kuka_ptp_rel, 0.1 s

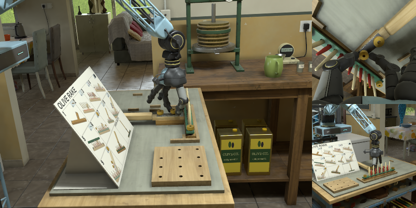R joints 15 61 30 85 -39 44 -102, 819 49 78, 0 0 -100, -67 74 0, 26, tips 0 -26 176, 30 123 158, 0 23 178, -30 123 159. Torso joints 675. Base. Camera 835 -1228 565, -6 94 -34, 100 5 -5

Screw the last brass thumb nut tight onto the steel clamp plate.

PTP_REL {A1 -1.05, A2 -0.53, A3 -1.76, A4 -0.02, A5 2.12, A6 -0.65, A7 6.65}
GRIP(7.4)
SET_thumb({thumb_x 0.0, thumb_y 1.6, thumb_z -0.4})
SET_index({index_x 0.0, index_y -2.1, index_z 1.2})
SET_middle({middle_x 0.0, middle_y -2.2, middle_z -0.9})
SET_ring({ring_x 0.0, ring_y -2.0, ring_z 1.5})
